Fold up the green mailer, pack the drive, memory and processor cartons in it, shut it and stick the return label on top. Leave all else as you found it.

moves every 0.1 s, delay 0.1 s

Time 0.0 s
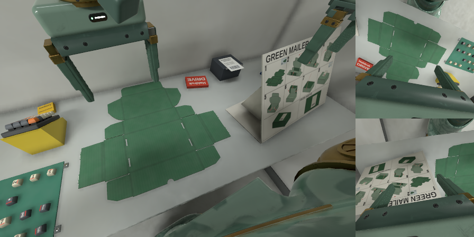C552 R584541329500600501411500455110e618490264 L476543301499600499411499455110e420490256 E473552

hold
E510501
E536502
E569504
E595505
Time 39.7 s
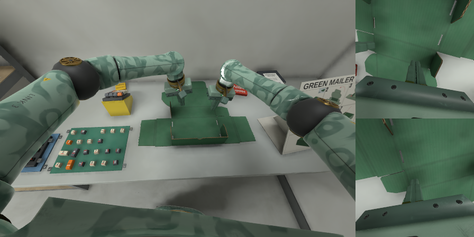C554 R547632362486599499401486496000e579564295 L508625360518598500402518496000e444552314 E506554

R535498501500500496500 L501515499500500502500
R536500501500500496500 L501516500501500502500
R541507499500500493500 L500518500501500502500
R542514498500500491500 L500519500
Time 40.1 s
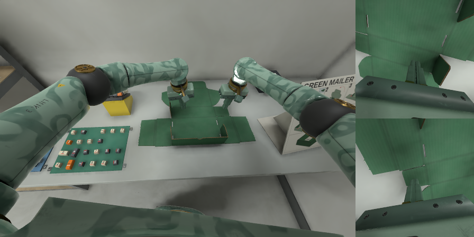C554 R563631363491600500400491496000e586563294 L509632360515599501401515496000e449556313 E506554

R527516499500500494500 L500516500500500500500
R509515499 L500513499
R500512499 L499510500
R499509499 L499508499
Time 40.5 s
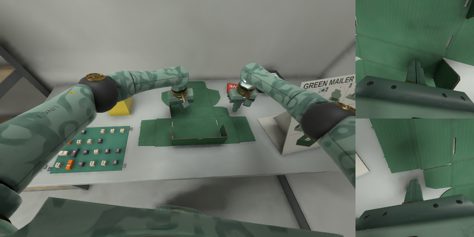C554 R575638362499600499400499496000e586565293 L509639360514599500401514496000e452560311 E506554

R499506500 L500506500
R500504500 L500507499
R500504500500500499500
hold
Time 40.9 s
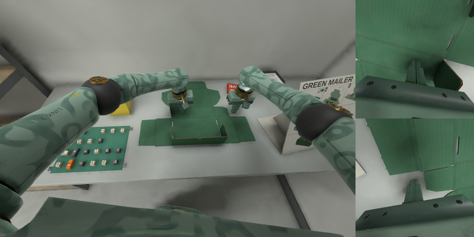C554 R575640363499600500400499496000e584566294 L509640360514599501401514496000e454561311 E506554

hold
R494502500 L500508499
R488500500 L500510499
R487500500
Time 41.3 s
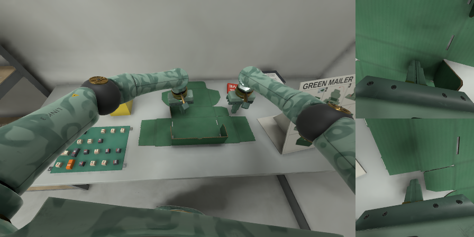C554 R574640363501600500400501497000e584566294 L509640360514599501401514496000e454561311 E506554

R492500501e499497502
hold
hold
hold
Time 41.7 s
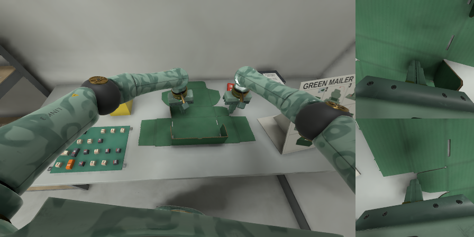C554 R570640362501600500400501496000e584565295 L509640360514599501401514496000e453561311 E506554

R498500501
R497500501
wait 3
R496500501
R496497501
R495493501500500502500
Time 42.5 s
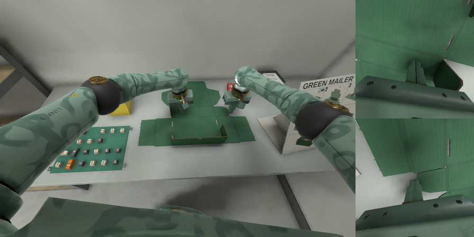C554 R570640362501600500400501497000e583565295 L509640360514599501401514496000e453561311 E506554

R494490501500500507500
R492489501499500513500
R491489501499500516500
R489490501499500516500
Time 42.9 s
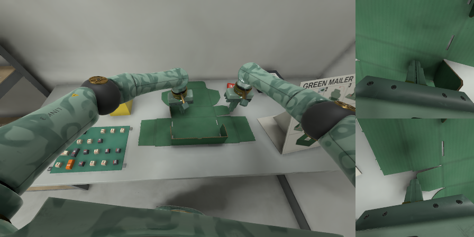C554 R569635362492600499400492497000e587564294 L509640360513599501401513496000e453561311 E506554

R485491500499500515500
R482491500499499513500
R478493500500499508500
R477495500500500503500
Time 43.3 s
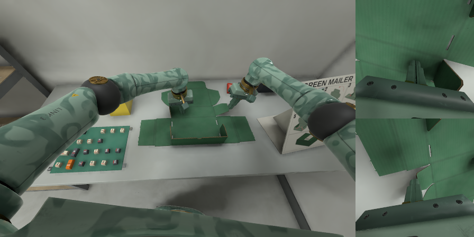C554 R566630362472596499404472497000e589564293 L509640361513599501401513496000e453561312 E506554

R480494500500500498500
R479495500500500495500
R474499500500500494500
R471505500500500494500
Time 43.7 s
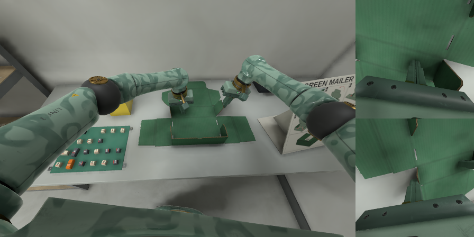C554 R556627362474596499404474496000e588564294 L509640360514599501401514496000e453561311 E506554

R473513500500500496500
R475519500
R475522499
R476522500
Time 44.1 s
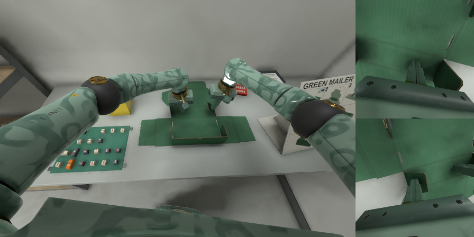C554 R544632361479598499402479497000e580565296 L509640360514599501401514496000e454561311 E506554

R483515500
R495504501
R507495501
R519485502e522491499
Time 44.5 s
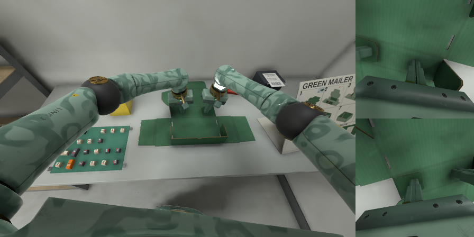C554 R538637361480598499402480497000e573567296 L509640361513599501401513496000e453561312 E506554

R527479502
R527480502 L501508499
R526483502500500497500 L502496500
R525485502499500492510 L502482500e494486505
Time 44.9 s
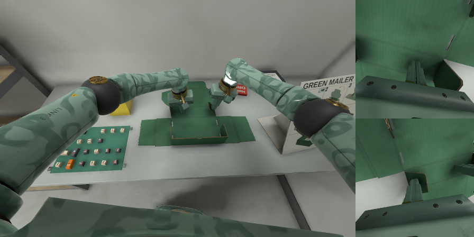C554 R547629362479598499402479496000e583563295 L509640360514599501401514496000e453561311 E506554

R519481501497500489509 L498467499500500500500e486476508
R509478498495499488521 L491461498500500502508
R500482494493499490500 L486462498498500503500
R496489489491500492524 L481468497494500504530
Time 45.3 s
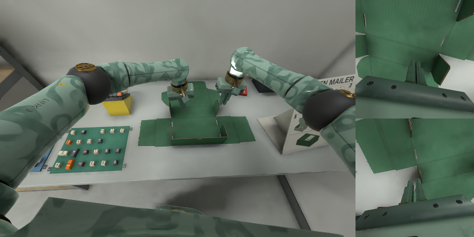C554 R555621361494600495400493496012e583558297 L508629360512599501401512496006e448553314 E506554

R492496483489500495500 L471483495485501507500
R488499481488500498500 L464497492478501509500
R492501487492500500500 L476501493484501506500
L491500497494501502500
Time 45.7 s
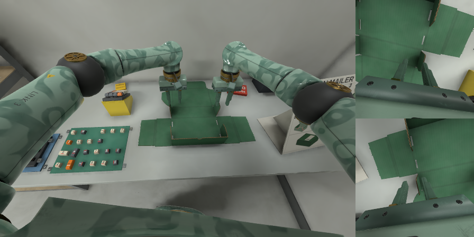C554 R552619355501598480400500496036e576555299 L496621358503598482400502496036e449550314 E506554

R500500498
hold
L500500499
hold
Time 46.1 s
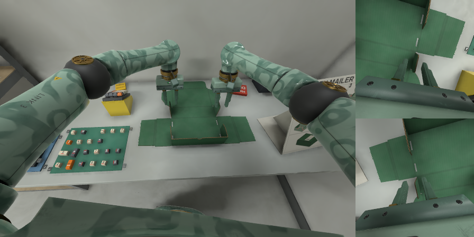C554 R551619354501597478400500496036e576556299 L494621357501597476400500496036e450550314 E506554

R499504498 L500506497500500500497
R499512496499500500500 L499517495
R498518495 L498525493500500500497
R498519495 L499527492
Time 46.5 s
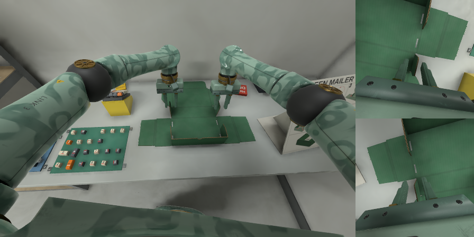C554 R551623353501597477400500496036e575557299 L494626356501597476400500496030e450552314 E506554

R499514495 L499521494500500500470
R499506497
R500501499 L500501499
hold
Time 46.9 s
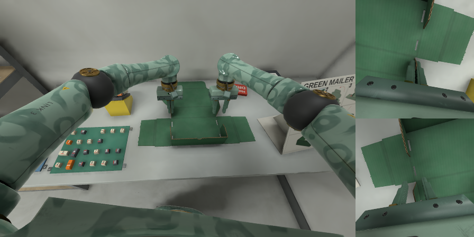C554 R550628352501597477400500496036e575560298 L493632354501597476400500496002e450557313 E506554

L500501499504500500500
L500501497511500501500
L500501495518500501500e465484505
L499501492523500501500e465480504
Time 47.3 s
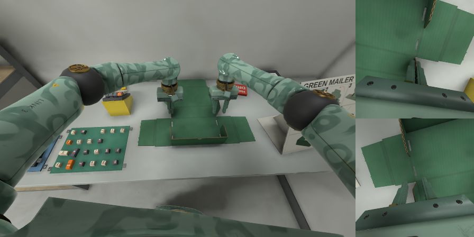C554 R550628352501597477400500496036e575560298 L494632354500599488400499496003e445555314 E506554

L499501490526500501500
L500502489528501501500
L500503489528501501500
L500505489527501501500
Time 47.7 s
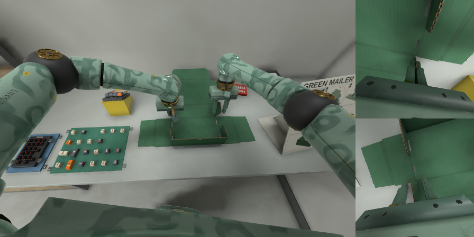C554 R550628352501597477400500496036e575560298 L493632350499596529400500496003e433547315 E506554

L500506491525500501500
L501507491522500501500
L501506493516500501500e504519498
Le500513498
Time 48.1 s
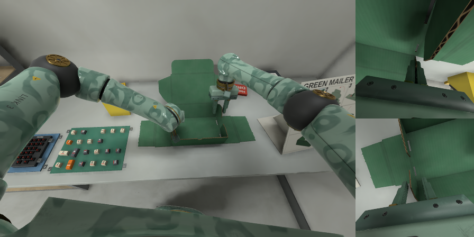C554 R550628352501597477400500496036e575560298 L494632347498577563400500496002e433549314 E506554

L500505498499501500500
hold
hold
hold
R500500502497500500494
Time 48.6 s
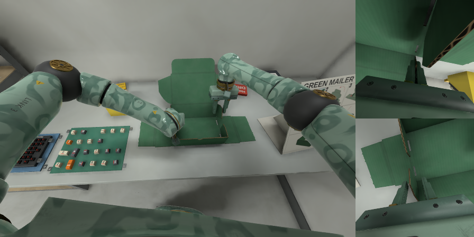C554 R550627352501597477400500496036e575560298 L494632347498576565400500496002e433552314 E506554

R500499502495499499464
R500499501496499499500
hold
hold
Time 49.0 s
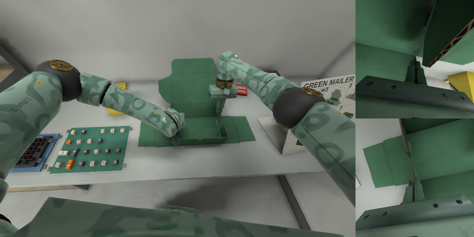C554 R551627352501596472400500496002e568559299 L494632347498576565400500496002e433552314 E506554

L501505498499500500534
hold
hold
R499499500501499500500
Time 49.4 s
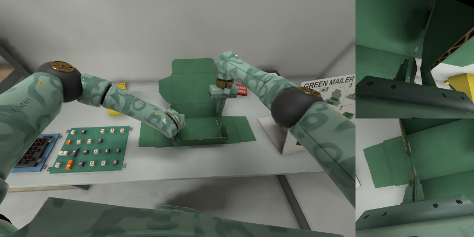C554 R551627352501596471400500496002e567559299 L494634346498577564400500496036e433553314 E506554

R499500500502499500500 L500497498
R500502500505500500500 L500489492
R501504498509500500500 L500481485500500500503
R501505495515500501500 L500481484
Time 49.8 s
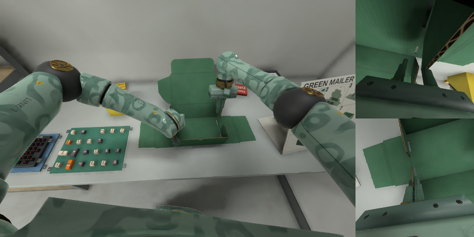C554 R551627352501596473400500495002e571560299 L494632345498577564400500497036e433552314 E506554

R501506492519500501500 L499484487
R501507490521500501500 L497487489499500500485
R501508489521500502500e543506478 L483490489489500500500e481483499
R501508489522499502500 L468493489478499500482
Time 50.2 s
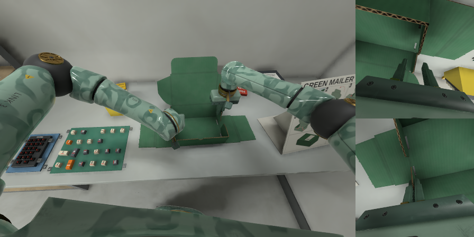C554 R551628350501600501400501496002e592562292 L493624339498577564400500497026e430548314 E506554

R500509490521499501500 L458496489472499499500
R499509492520500501500 L455498490471499499494
R499508494515500501500 L455503490474500498500
R499506495509499501500 L456510491479500498500
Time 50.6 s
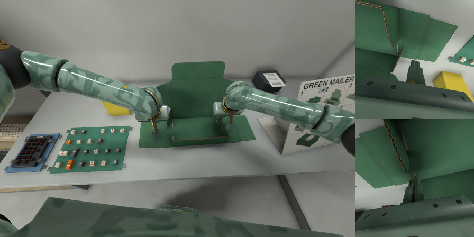C554 R551630346499594535400500496002e606566282 L476622334498595531400499495000e412539310 E506554

R500504497504499500500 L457517491484500499500
L459522491487500500500
R500503499 L468525493491499500500
L479526495494499500500
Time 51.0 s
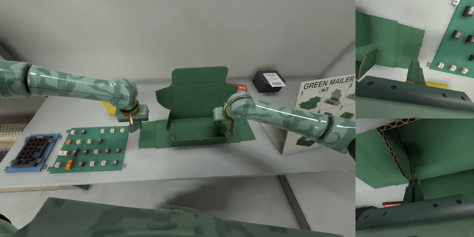C554 R551631345497590544400500495002e609568279 L458629330500600505400500496000e397542302 E506554

L489523497
L496517499
L500512500
L501509500
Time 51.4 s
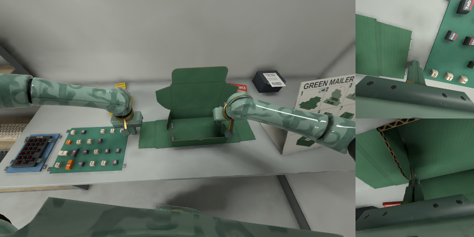C554 R551631345498590544400500495002e609568279 L452639328500600500400500495000e395547300 E506554

L500505500
L500503500
hold
hold
L509489500503499500500
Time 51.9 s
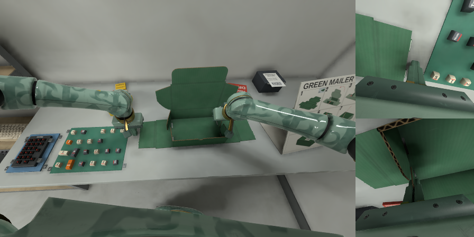C554 R551631345498590544400500495002e608568279 L452641329500600500400500495000e396548301 E506554

L521476500506498500500
L532478504507498500500e518487513
L539490509506499501500
L542496511505500501500
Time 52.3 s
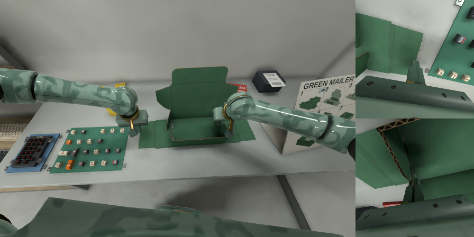C554 R551631345498590544400500495002e608568279 L460634329500600507400500493000e400545304 E506554

L543497511505500500500
L543497511505500500500
L543497510505500500500
L540498507
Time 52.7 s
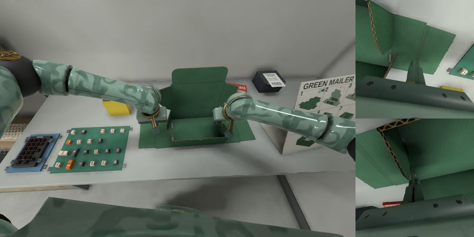C554 R551631345498590544400500495002e608568279 L479633334498599515400500493000e417545311 E506554

L536499504
L532500503
L527500502
hold
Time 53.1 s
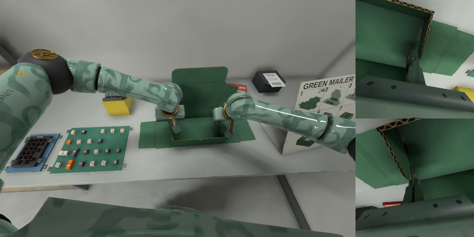C554 R551631345498590544400500495002e608568279 L495633336498599517400500492000e432547315 E506554

L496499499
L473499497
L454500495
L446501492498500500500
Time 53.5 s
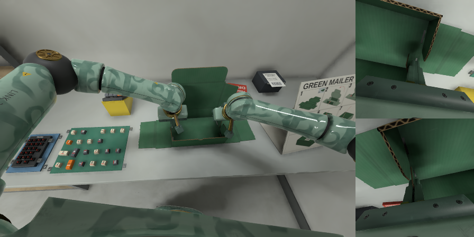C554 R551631345497590544400500495002e608568279 L494632336499598517400500493000e430547314 E506554

L447502489495500500500
L448502486493500500500e454494483
L448503485492500500500e456494480
L450507486492500499500e461499479
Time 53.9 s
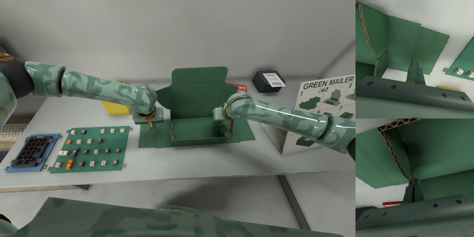C554 R551631345498590544400500495002e608568279 L470633331499599511400500493000e408545308 E506554

L455512487491500499500
L473514492494500500500
L493514498
L502511500
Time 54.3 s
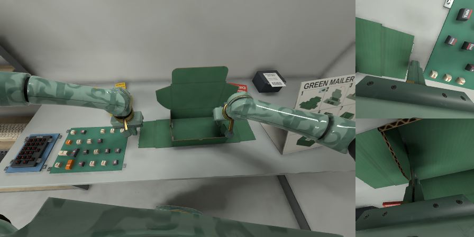C554 R551631345498590544400500495002e609568279 L453637326501600501400501493000e395545300 E506554

L504506500
L503502500
hold
L500500500
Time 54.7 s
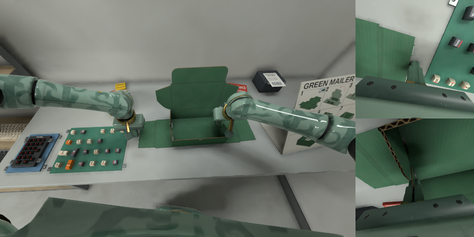C554 R551631345498590544400500495002e609568279 L454641326500600500400500493000e397547301 E506554

hold
L500500500
R500506499 L503500501
R500508499 L505500502500501500500
L506500502
L505500502
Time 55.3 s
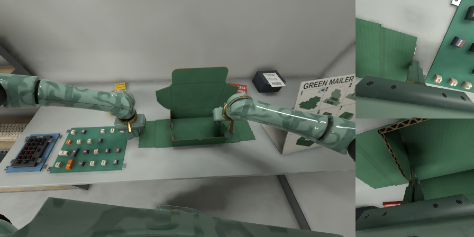C554 R551631346498589545400500495002e609568279 L455641327500600500400500493000e398548302 E506554

L505500501
hold
R499507499 L504500501
hold
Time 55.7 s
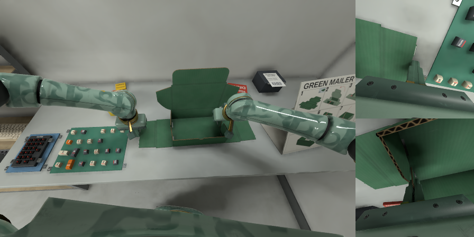C554 R551632346498590545400500496002e609569279 L455641327499600500400499493000e399548303 E506554

hold
L503500501
L502499501
L503496501
L504492501
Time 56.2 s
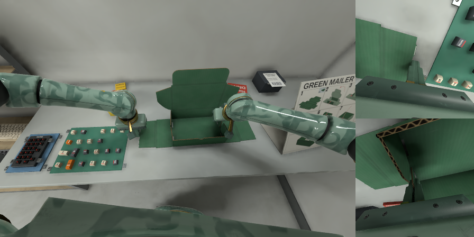C554 R551632345498590544400500496002e609569279 L455640327499600500400499493000e399548303 E506554

L505488502
L507485502
L509484502
L511484502
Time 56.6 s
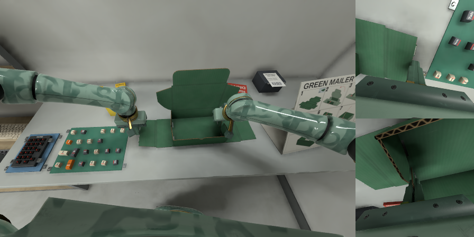C554 R552632346498590544400500496002e609569279 L457635327499600500400499493000e398545303 E506554

L514485502
L516486502
L519489502
L520492503501500498515
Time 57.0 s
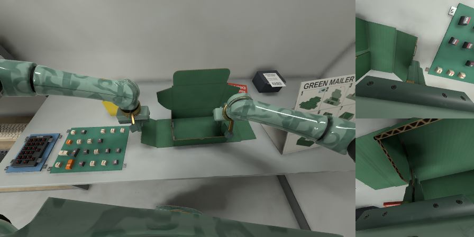C554 R552632346498590544400500496002e609569279 L461629328499600500400499493000e400542304 E506554

L518498509505500493500
L515505515508500488531
L509507518510499485500
L508507517511499483500
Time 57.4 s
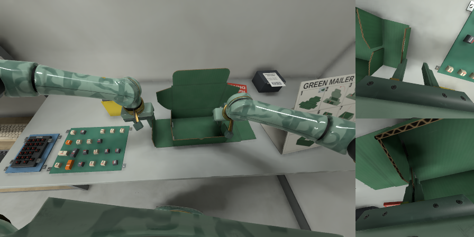C554 R551632345498590544400500496002e608568279 L467628332510599508401511493039e400542304 E506554

L505505510507499489500
hold
L501500501
hold
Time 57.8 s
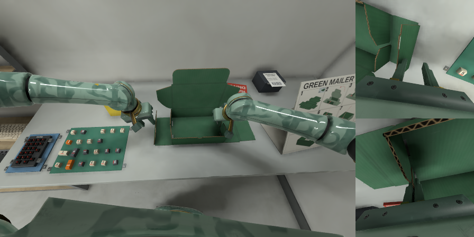C554 R551632346498590544400500496002e608569279 L469630335523596515403524493040e395547300 E506554

L500501502
L499507507500502502500
L498512512500503504500
L497513508499502509500
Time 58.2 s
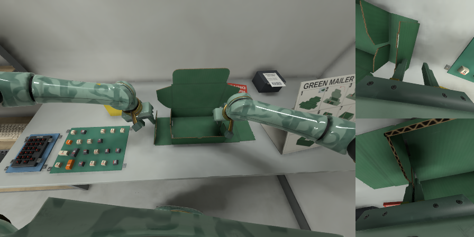C554 R551632346498590544400500496002e608569279 L469631337521597515403522495040e396547301 E506554

L497510503500500514500
L499500501501500514500
L504489500502500512500
L509482500504500507500
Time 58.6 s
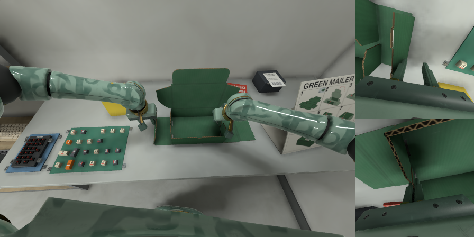C554 R551632346498590544400500496002e608569279 L468633339504599515400504497039e404547306 E506554

L514480500506500503500
R498505499 L519479501507500501500e514485507
R498504498 L525480501508500500500
R498503498 L529484501509500500500
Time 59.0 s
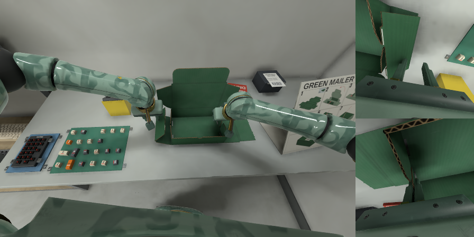C554 R551632346498590543400500496002e608568279 L474625339499597525400500497039e410541309 E506554

R498502498 L532488500509500500500
L534494500509500500500
R499502499 L534500500509500500500
R499502499 L526506500508500500500
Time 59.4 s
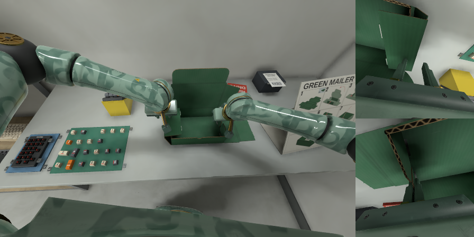C554 R551632345498590543400500496002e608568279 L488620339498593538400500496040e421539313 E506554

L518511500507500500500
L511513500507500500500
L507512499506500500500
L504512499504500500500
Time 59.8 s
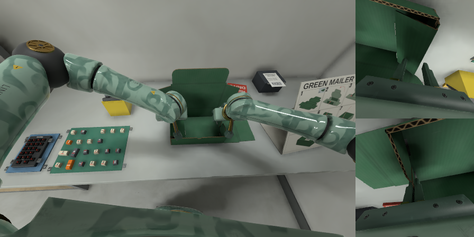C554 R551632345498590543400500496002e608568279 L496624340498588548400500496040e431543315 E506554

L501512499501500500496
L499512499
L498512500500500501490
L497510500500500501490
